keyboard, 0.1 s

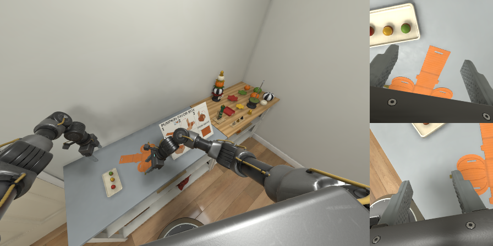R -209 668 303, -65 74 -15, -23 0 97, 54. L -533 672 385, 0 100 0, -22 0 98, 85. Base. Camera 861, 0 73 69, 100 0 0

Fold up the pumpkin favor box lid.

R> a1 B 0 0 -1.4
